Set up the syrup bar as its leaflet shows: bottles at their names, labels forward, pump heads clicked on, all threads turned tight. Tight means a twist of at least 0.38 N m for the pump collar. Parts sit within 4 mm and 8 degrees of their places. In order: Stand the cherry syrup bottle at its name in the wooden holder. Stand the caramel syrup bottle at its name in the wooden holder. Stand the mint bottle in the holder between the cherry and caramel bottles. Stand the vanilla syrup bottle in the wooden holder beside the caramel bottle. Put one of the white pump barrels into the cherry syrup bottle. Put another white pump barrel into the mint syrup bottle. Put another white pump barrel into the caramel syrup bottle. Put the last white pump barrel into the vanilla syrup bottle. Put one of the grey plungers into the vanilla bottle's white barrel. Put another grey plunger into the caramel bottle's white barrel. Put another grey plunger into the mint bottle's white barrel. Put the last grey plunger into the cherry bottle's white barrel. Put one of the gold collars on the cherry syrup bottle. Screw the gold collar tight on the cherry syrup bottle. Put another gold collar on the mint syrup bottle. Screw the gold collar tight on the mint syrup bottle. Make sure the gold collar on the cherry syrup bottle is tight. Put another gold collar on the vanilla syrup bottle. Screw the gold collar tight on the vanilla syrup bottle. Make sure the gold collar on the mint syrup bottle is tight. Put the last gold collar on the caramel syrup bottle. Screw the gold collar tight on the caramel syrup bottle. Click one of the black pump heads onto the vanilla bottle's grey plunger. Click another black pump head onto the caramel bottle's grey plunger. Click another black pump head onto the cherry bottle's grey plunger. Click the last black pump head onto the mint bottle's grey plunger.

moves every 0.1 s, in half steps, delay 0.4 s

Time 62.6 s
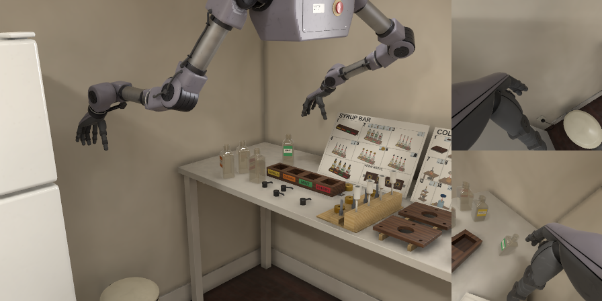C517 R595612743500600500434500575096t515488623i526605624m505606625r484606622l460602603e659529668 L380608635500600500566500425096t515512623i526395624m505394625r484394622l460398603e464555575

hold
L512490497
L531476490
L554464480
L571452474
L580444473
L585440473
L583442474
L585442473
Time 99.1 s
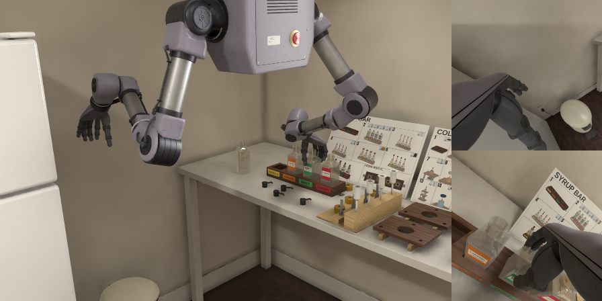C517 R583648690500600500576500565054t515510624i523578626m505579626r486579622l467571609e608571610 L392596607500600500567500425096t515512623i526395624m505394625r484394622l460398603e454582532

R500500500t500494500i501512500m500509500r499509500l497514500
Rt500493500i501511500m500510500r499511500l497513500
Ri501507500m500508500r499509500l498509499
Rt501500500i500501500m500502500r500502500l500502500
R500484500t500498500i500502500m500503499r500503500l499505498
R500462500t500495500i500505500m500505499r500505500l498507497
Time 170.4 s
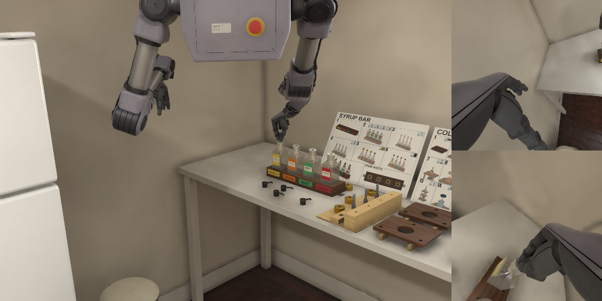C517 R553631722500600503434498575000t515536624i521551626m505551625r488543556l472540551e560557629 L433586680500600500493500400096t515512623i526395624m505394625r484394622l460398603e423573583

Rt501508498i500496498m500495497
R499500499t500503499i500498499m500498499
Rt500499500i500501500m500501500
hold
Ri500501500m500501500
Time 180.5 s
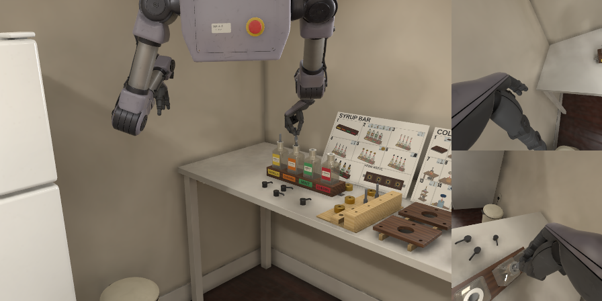C517 R568622705509599493406511532000t515537624i520548625m505553625r488543556l472540550e570558627 L433586680500600500493500400096t515512623i526395624m505394625r484394622l460398603e423573583

R500526500t500511497i500499500m500493498
R500516500t500509497m500494498
Ri500501500
hold
Ri500499500
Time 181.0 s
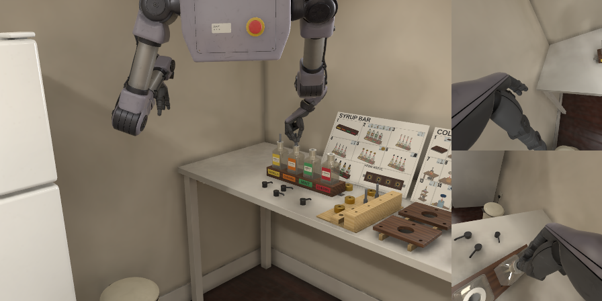C517 R568629705509599493406511532000t516538624i520546624m505553624r488543556l472540550e570556630 L433586680500600500493500400096t515512623i526395624m505394625r484394622l460398603e423573583

hold
Rt499505499i500499500m500496498
R500498500t500501500m500499500
Rt500499500i500501500m500501500
R500498500i500503501
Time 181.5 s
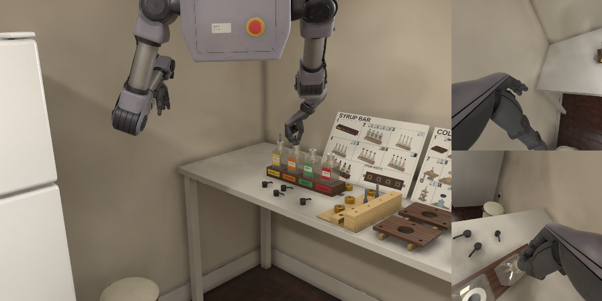C517 R568631705509599493406511532000t516538624i520548625m505554625r488543556l472540550e570556630 L433586680500600500493500400096t515512623i526395624m505394625r484394622l460398603e423573583

Rt500500499i501506501m500501499
Rt500500499i500504501m500501500
Rt500496500i501506500m500504500
Rt500491500i501515500m500509500r500498504l500499504
Rt499489501i502518500m500511500r500499505l501497505
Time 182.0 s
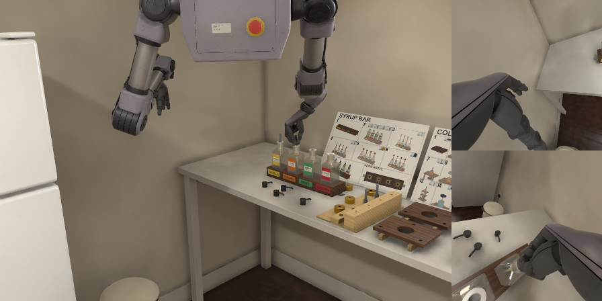C517 R568630705509599493406511532000t516536624i520548625m505556626r488543556l472540550e570557630 L433586680500600500493500400096t515512623i526395624m505394625r484394622l460398603e423573583

Rt499490501i501515500m500510500r500500506l501498506
Rr500499506l500499505
Rt500498500m500502500
Rt500501500i500501500r500499503l500500502
R500492500t500500499i500502500m500501500l500500501
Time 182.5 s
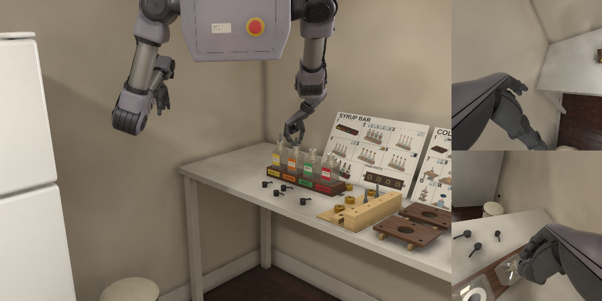C517 R568630705509599493406511532019t516529624i522561625m505564625r488541559l473539554e570557630 L433586680500600500493500400096t515512623i526395624m505394625r484394622l460398603e423573583

R500470500t500499500i500503500m500502500r500500501
R503450494i500502500
R511436483500498500500
R525446464499494501500
R544480437500490503500
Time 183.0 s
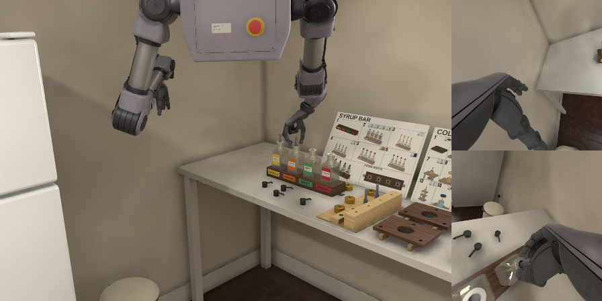C517 R568629705509599493406511532031t515524624i523570625m505570625r489540565l473538559e570557629 L433586680500600500493500400096t515512623i526395624m505394625r484394622l460398603e423573583

R559514413500488503500
R566534403500486503500
R564536407502486504500
R564536407502484504500
R564536407500484506500
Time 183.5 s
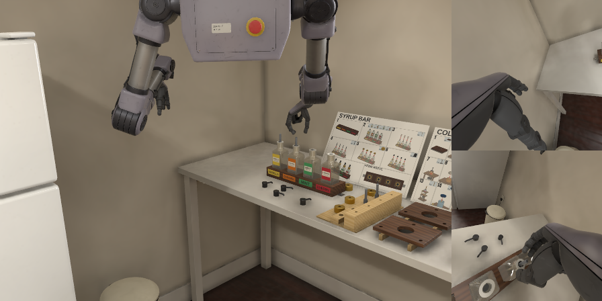C517 R573618698509599495405510529034t515523624i523571625m505571625r489540566l473538559e573564620 L433586680500600500493500400096t515512623i526395624m505394625r484394622l460398603e423573583

R563536408500484506500
R563534408502484504500
R563534408502484504500
R564536407502486504500
R564536410502486504500
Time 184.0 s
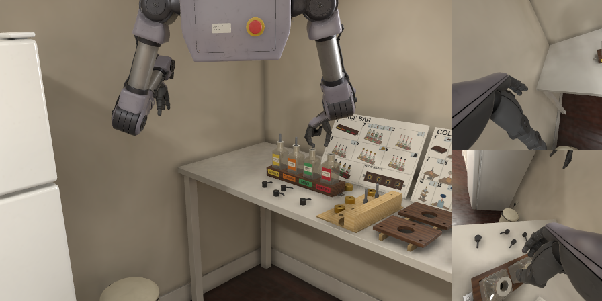C517 R590627673507600497402507516034t515523624i523571625m505571625r489540566l473538559e590570598 L433586680500600500493500400096t515512623i526395624m505394625r484394622l460398603e423573583

R563536408499486504500
R563536408499486504500
R560534411500486503500
R556532416500488503500
R546532433500492503500
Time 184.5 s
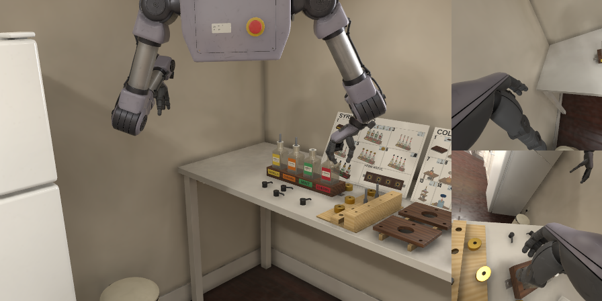C517 R606636650503600500400503502034t515523624i523571625m505571625r489540566l473538559e606567579 L433586680500600500493500400096t515512623i526395624m505394625r484394622l460398603e423573583

R528534461
R511530485500498500500
R500518497500498500500
hold
hold
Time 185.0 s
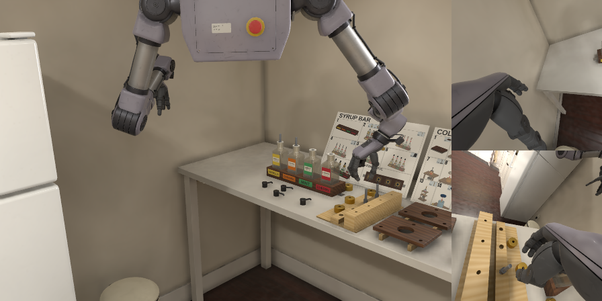C517 R622646627500600500400500491034t515523624i523571625m505571625r489540566l473538559e616561568 L434586680500600500493500400096t515512623i526395624m505394625r484394622l460398603e423573583

hold
R499514501t500503500i500497500m500497500
R500530500t500506500i500495500m500495500
R499538501m500495500
R500540500t500505500i500495500m500495500
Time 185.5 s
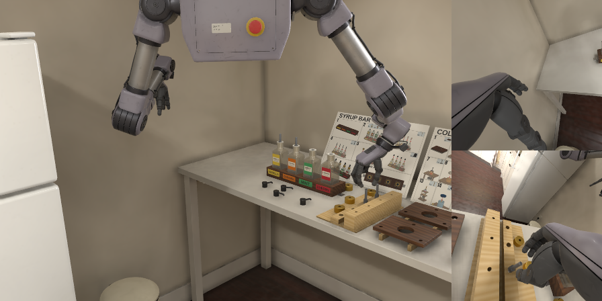C517 R623649626500600500400500490034t515523624i523571625m505571625r489540566l473538559e615562569 L433586680500600500493500400096t515512623i526395624m505394625r484394622l460398603e423573583

R500536500t500504500i500495500m500495500
R500526500t500504500i500495500m500495500
R499514501t500504500i500495500m500495500
Rt500505500i500495500m500495500
Rt500505500i500495500m500495500
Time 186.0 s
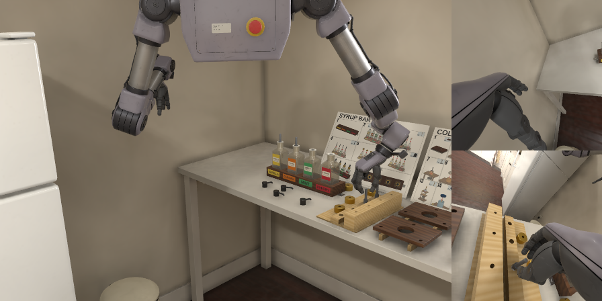C517 R622656626500600500400500490022t515528624i522566625m505566625r489540566l473538559e611565575 L433586680500600500493500400096t515512623i526395624m505394625r484394622l460398603e423573583

Rt500505500i499495500m500495500
Rt500505500i499495500m500495500
Rt500505500i499494500m500494500
Rt500503499i500498499m500499499
Rt501509497i500496498m500498498r500500498l500500499
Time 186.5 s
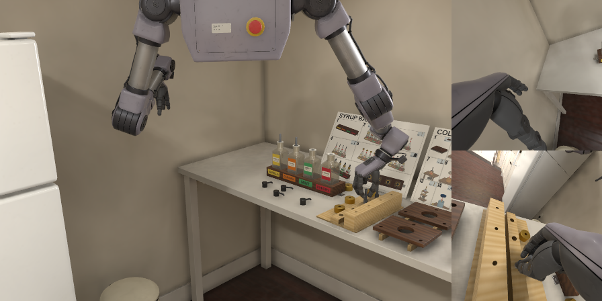C517 R622660626500600500400500490008t515535625i521558625m505558626r489540566l473538559e609566579 L433586680500600500493500400096t515512623i526395624m505394625r484394622l460398603e423573583

Rt501514495i500495497m500496497r500500497l500500497
Rt501513495i500494497m500495497
Rt501513495i499492497m500493497r500500497
Rr500500497l500500498
Rt502511496i499491497l500500498
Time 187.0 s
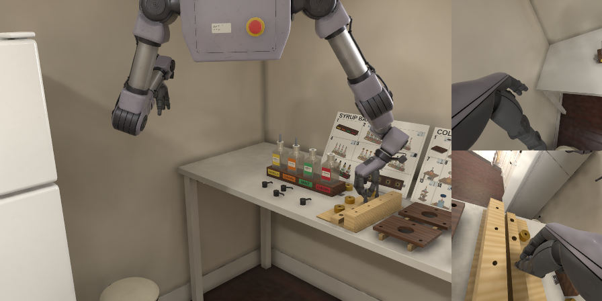C517 R622660626500600500400500490002t515538625i521555626m505554625r489540565l473538559e609566578 L433586680500600500493500400096t515512623i526395624m505394625r484394622l460398603e423573583

Rr500500497l500500498
R500496500t502512496l500501498
R503480500
R501458501m500495498r500501498l500501498
R493442513
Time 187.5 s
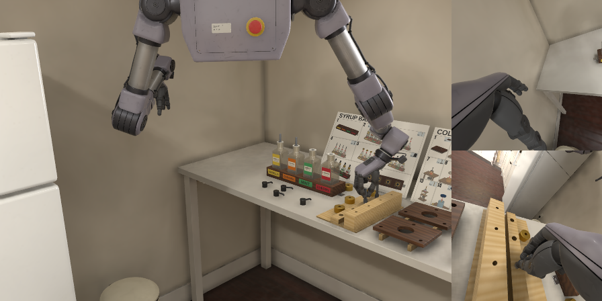C517 R622660626500600500400500490000t515540624i521555625m505553625r489540560l473538555e609566578 L433586680500600500493500400096t515512623i526395624m505394625r484394622l460398603e423573583

R481434529500502500500
R468434552r500501499l500501499
R459438565
R453438577501504501500
R453438577
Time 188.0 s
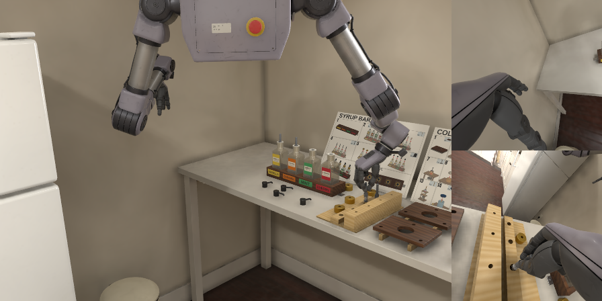C517 R622652627500600500400500490000t515539624i521555625m505553625r488541557l473539552e612564573 L434586680500600500493500400096t515512623i526395624m505394625r484394622l460398603e423573583

R456440574499504501500
R455440575499504501500
R452438578
R455442575500504500500
R454448580
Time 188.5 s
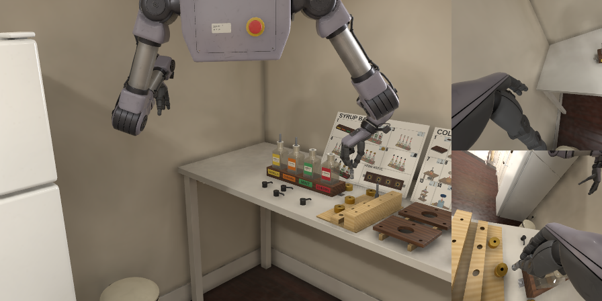C517 R612635644500600501400500493000t515539624i521555625m505553625r488542556l472540551e611564576 L433586680500600500493500400096t515512623i526395624m505394625r484394622l460398603e423573583

R449458584500504500500
R445472588
R447486587500502500500
R448492583500502500500
R456496571
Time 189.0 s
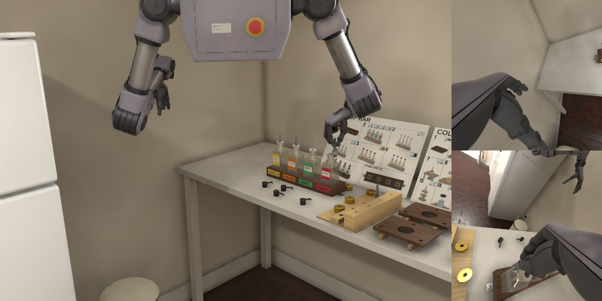C517 R598619666500600500400500496000t515539624i521555625m505553625r488542556l472540551e600567596 L433586680500600500493500400096t515512623i526395624m505394625r484394622l460398603e423573583

R472510545501502499500
R487520523
R496518507
hold
hold
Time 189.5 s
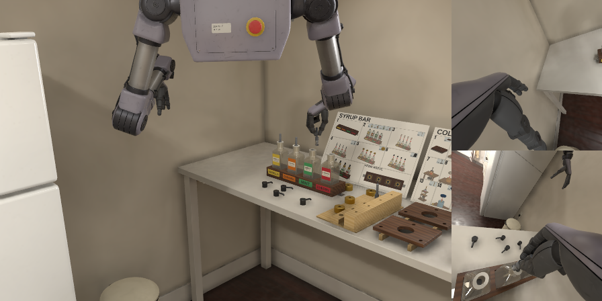C517 R586616685500600499400500498000t515539624i521555625m505553625r488542556l472540551e588564613 L433586680500600500493500400096t515512623i526395624m505394625r484394622l460398603e423573583

hold
R501512499500500503500
R501522499499500507500
R501526499
R500524500
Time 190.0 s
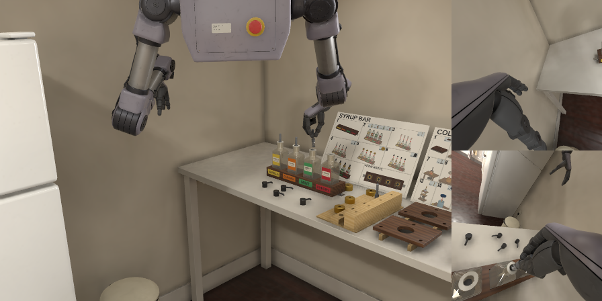C517 R585619688500600500400500499000t515539624i521555625m505553625r488542556l472540551e585563617 L433586680500600500493500400096t515512623i526395624m505394625r484394622l460398603e423573583

R499530501
R500536500
R500536500
R500530500
R501518501
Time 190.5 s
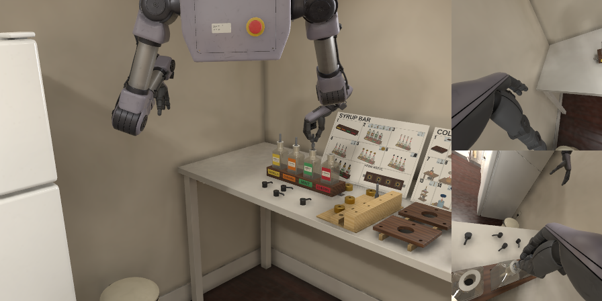C517 R585624688497600499400497499000t515539624i521555625m505553625r488542556l472540551e586562618 L433586680500600500493500400096t515512623i526395624m505394625r484394622l460398603e423573583

R500506500
Rt500512496r500501499
hold
Rt500509497i500494498m500497498
Rt500503499i500498499m500499499r500499501
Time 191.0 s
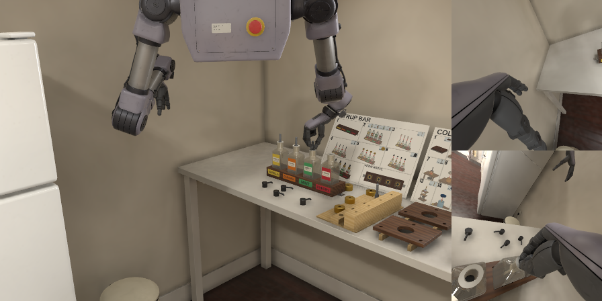C517 R585631688497600500400497499000t515540624i521555625m505552625r488542556l472540551e585560621 L433586680500600500493500400096t515512623i526395624m505394625r484394622l460398603e423573583

R500500500t501500500i500501500m500501500
Rt500499500
Rt500499500i500501500m500501500
Rt500499500m500501500
Rt500497500i500503500m500503500
Rt500493500i501507500m500509500r500499503l500499502
Rt500491500i501510500m500512500r500499505l500499504
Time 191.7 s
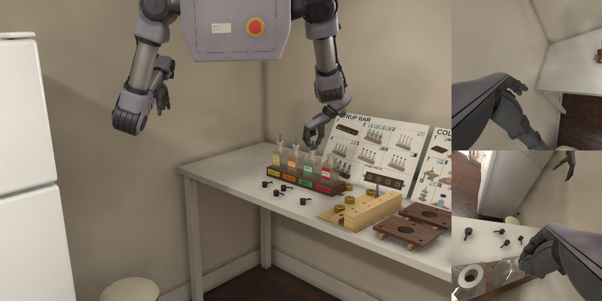C517 R585631688497600500400497499002t516538624i521556626m505554625r488542556l472540551e585561621 L433586680500600500493500400096t515512623i526395624m505394625r484394622l460398603e423573583

Rt500489500i501510500m500512500r500499505l501498505
Rt500493500r500499506l500499505
Rl500499504
Rr500500503
R500496500
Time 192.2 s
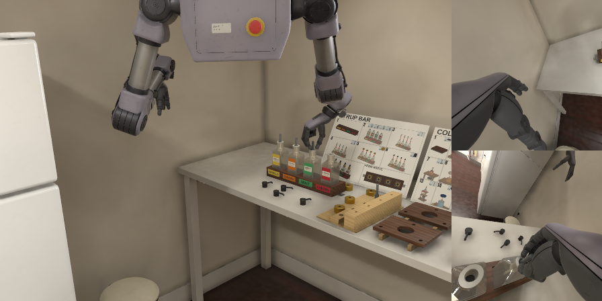C517 R585631688497600500400497499020t515530624i522565626m505564625r489541560l473539554e585561621 L433586680500600500493500400096t515512623i526395624m505394625r484394622l460398603e423573583

R500476500t500498500i500502500m500502500r500500501l500500501
R503456497500502500500
R515442487500512500500
R530444471500526500500
R553474446500544500500
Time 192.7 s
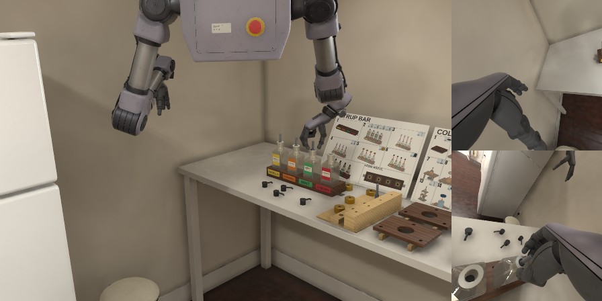C517 R585630688497600500400497499030t515524624i522570626m505570625r489540565l473537559e585561620 L433586680500600500493500400096t515512623i526395624m505394625r484394622l460398603e423573583

R571510426500560500500
R579534418499568501500
R579540418500574500500
R578542419500576500500
R578546419500578500500
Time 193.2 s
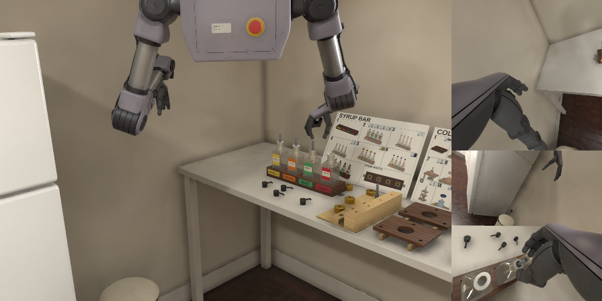C517 R593620681498600501402498522034t515523624i523572626m505571625r489540566l473537560e597567598 L433586680500600500493500400096t515512623i526395624m505394625r484394622l460398603e423573583

R576548423500578500500
R575548425501578499500
R576550423501576499500
R578550422501572499500
R571546429500560497500
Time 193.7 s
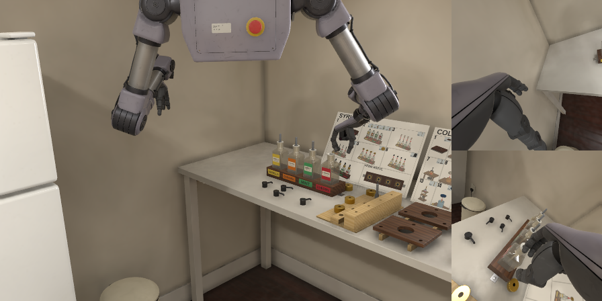C517 R611629662499600500432499573034t515523624i523572626m505571625r489540566l473537560e612564569 L433586680500600500493500400096t515512623i526395624m505394625r484394622l460398603e423573583

R561544440500550497500
R541544459499534499500
R520540481500520500500
R507526495
hold
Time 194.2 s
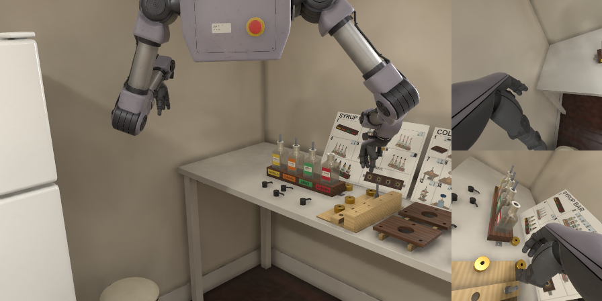C517 R630641643499600500490500599034t515523624i523572626m505571625r489540566l473537560e615557548 L433586680500600500493500400096t515512623i526395624m505394625r484394622l460398603e423573583

R501502499500500497500
hold
hold
R500514500t500502500i500497500m500499500
R500528500t500506500i499494500m500495500
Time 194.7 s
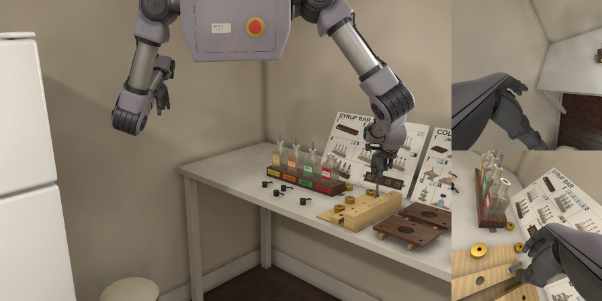C517 R635649637499600500507500600034t515523624i523572626m505571625r489540566l473537560e611560547 L433586680500600500493500400096t515512623i526395624m505394625r484394622l460398603e423573583

R499538501
R500540500t500505500i499494500m500495500
R500536500t500504500i499494500m500495500
R500528500t500504500i499494500m500495500
Rt500504500i499493500m500495500
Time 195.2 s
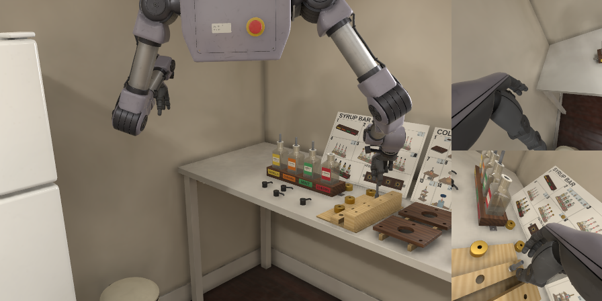C517 R635653637500600500507500600027t515526624i522567626m505569625r489540566l473537560e608562549 L433586680500600500493500400096t515512623i526395624m505394625r484394622l460398603e423573583

R500504500t500504500i499493500m500495500
R500500500t500504500i499493499m500495500
Rt500505500i499494499m500495500
Rt500505500m500495500
Rt500505500m500495500
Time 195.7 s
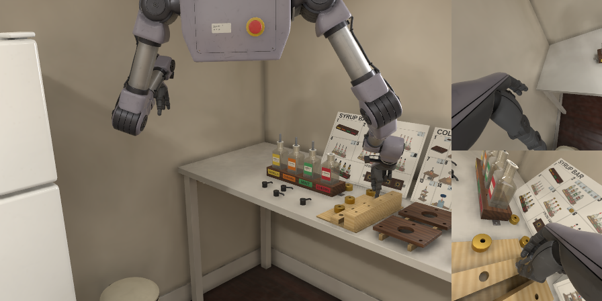C517 R635660637500600500507500600013t515532624i522559626m505562625r489540566l473537560e606565553 L433586680500600500493500400096t515512623i526395624m505394625r484394622l460398603e423573583

Rt500502499m500499499
Rt500507497i500497499m500497498r500500499l500500499
Rt501512496i500495498m500495497r500500497l500500497
Rt501512496i500494498m500494497
Rm500493497r500500497l500500497
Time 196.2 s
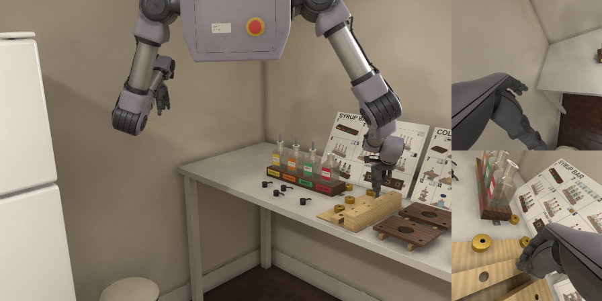C517 R635660637500600500507500600001t515537625i521552625m505555626r489540566l473537560e606565553 L433586680500600500493500400096t515512623i526395624m505394625r484394622l460398603e423573583

Rt500511496m500492496r500500497l500500498
R500496500l500500498
R500478500r500500497l500500498
R499458501
R490442510t501510496i500496498r500501497l500501498
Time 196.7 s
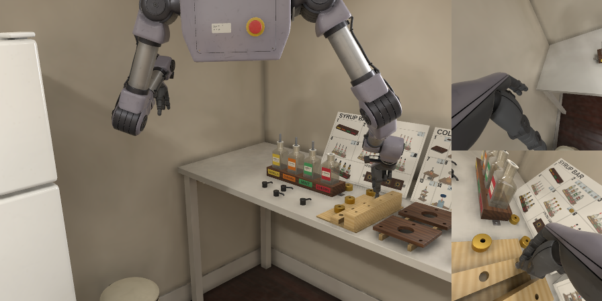C517 R635660637500600500507500600000t516540624i521549624m505556625r489540563l473537556e606565553 L433586680500600500493500400096t515512623i526395624m505394625r484394622l460398603e423573583

R475434524
R456434541
R443436553r500501498l500501498
R434438559
R434436562
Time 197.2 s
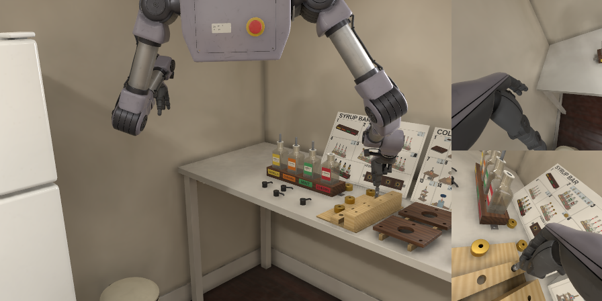C517 R634652638500600500507500600000t515540624i521549624m505556625r489540559l473538554e608562549 L434586680500600500493500400096t515512623i526395624m505394625r484394622l460398603e423573583

R437438559
R436436561
R437438559
R437440559
R441448555
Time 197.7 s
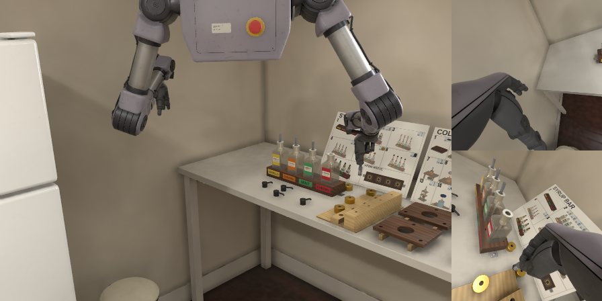C517 R619633653500600500507500600000t515539624i521549624m505556625r488542556l472539551e602567552 L433586680500600500493500400096t515512623i526395624m505394625r484394622l460398603e423573583

R447460549
R466488534
R481510518
R492514506
hold
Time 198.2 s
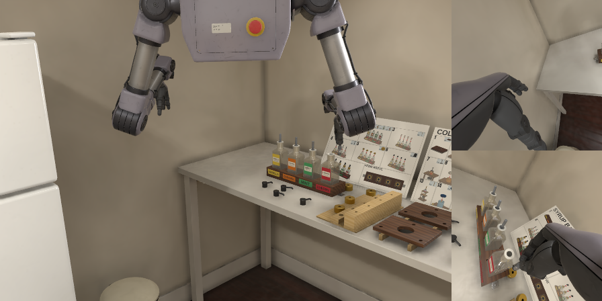C517 R602618668500600501507499600000t515539624i521549624m505556625r488542556l472539551e587575565 L433586680500600500493500400096t515512623i526395624m505394625r484394622l460398603e423573583

hold
hold
hold
hold
R499512501503500494500
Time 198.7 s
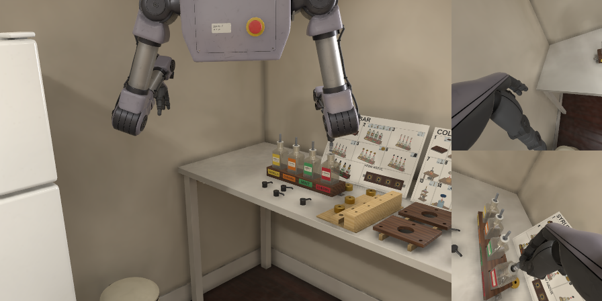C517 R598619672500600500507500600000t515539624i521549624m505556625r488542556l472539551e582576568 L433586680500600500493500400096t515512623i526395624m505394625r484394622l460398603e423573583

R496522502504500490500
R494526500
R499526499
R501532499501500499500
R500536500
R499536501
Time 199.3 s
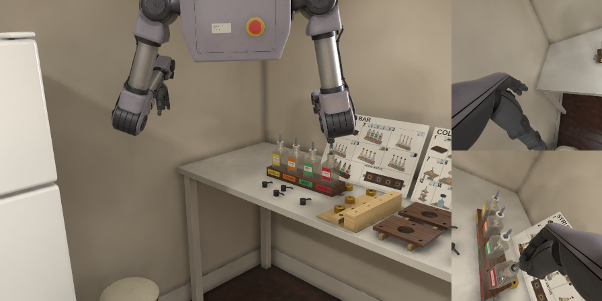C517 R598622672504600502507498600000t515539624i521549624m505556625r488542556l472539551e579577568 L433586680500600500493500400096t515512623i526395624m505394625r484394622l460398603e423573583

R500530500
R500518500
hold
hold
hold
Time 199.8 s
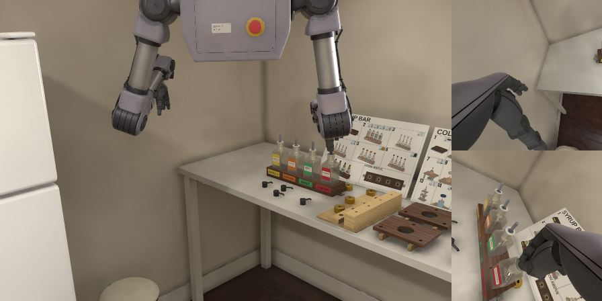C517 R598630672505600502507497600000t515539624i521549624m505556625r488542556l472539551e577577568 L433586680500600500493500400096t515512623i526395624m505394625r484394622l460398603e423573583

Rt501505498i500498499m500496498
R499500499t500499500i500499500m500499500
Ri500501500m500501500
Ri500502500
R501500499t500499500m500501500
Ri500503500m500501500
Rt500495500i501507501m500505500r500500501
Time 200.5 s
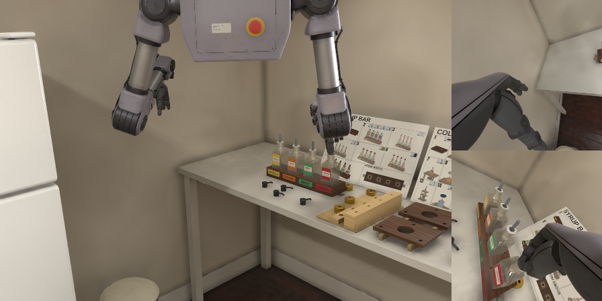C517 R598631672505600503507497600000t515538624i521548624m505556625r488542556l472539551e577577568 L433586680500600500493500400096t515512623i526395624m505394625r484394622l460398603e423573583

Rt500491500i501515501m500510499r500499505l500499504
Rt500489500i501516501m500511500r500498506l500499505
Rt500491500i501512500r500498506l500500506
Rt500495500i501506500r500499505l500499505
Rr500500504
